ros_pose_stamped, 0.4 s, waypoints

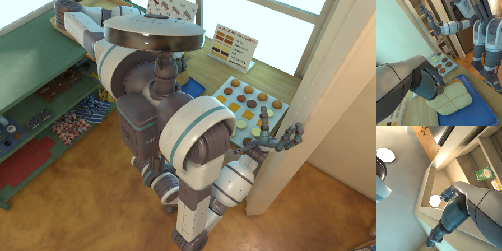R 281 -287 1309, 24 34 91, -17 -91 38, 119, tips 21 -14 152, 30 130 154, 6 130 154. L 370 395 993, 1 -20 -98, -6 98 -20, 0, tips 23 -52 151, 34 -69 154, 9 -68 153. Base. Camera -227 -481 1998, 32 45 -83, 77 -64 -5
right_pose: {position: {x: 0.2806, y: -0.2874, z: 1.3092}, orientation: {x: 0.105, y: 0.186, z: 0.971, w: 0.110}}
right_gripper: {position: 0.1190}
right_thumb: {thumb_x: 0.0214, thumb_y: -0.0136, thumb_z: 0.1519}
right_index: {index_x: 0.0299, index_y: 0.1297, index_z: 0.1536}
right_middle: {middle_x: 0.0058, middle_y: 0.1303, middle_z: 0.1545}
left_pose: {position: {x: 0.3696, y: 0.3948, z: 0.9933}, orientation: {x: -0.031, y: 0.995, z: -0.098, w: 0.000}}
left_gripper: {position: 0.0000}
left_thumb: {thumb_x: 0.0226, thumb_y: -0.0521, thumb_z: 0.1513}
left_index: {index_x: 0.0335, index_y: -0.0693, index_z: 0.1538}
left_middle: {middle_x: 0.0088, middle_y: -0.0677, middle_z: 0.1532}
base: {forward: 0.0000, left: 0.0000, turn_left: 0.000}

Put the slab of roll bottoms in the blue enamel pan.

right_pose: {position: {x: 0.2805, y: -0.2878, z: 1.3092}, orientation: {x: 0.104, y: 0.186, z: 0.971, w: 0.110}}
right_thumb: {thumb_x: 0.0212, thumb_y: -0.0135, thumb_z: 0.1519}
right_index: {index_x: 0.0300, index_y: 0.1295, index_z: 0.1536}
right_middle: {middle_x: 0.0057, middle_y: 0.1302, middle_z: 0.1545}
left_pose: {position: {x: 0.3732, y: 0.3358, z: 0.9382}, orientation: {x: -0.030, y: 0.999, z: -0.026, w: 0.002}}
left_thumb: {thumb_x: 0.0234, thumb_y: -0.0616, thumb_z: 0.1480}
left_index: {index_x: 0.0323, index_y: -0.0634, index_z: 0.1517}
left_middle: {middle_x: 0.0085, middle_y: -0.0629, middle_z: 0.1511}
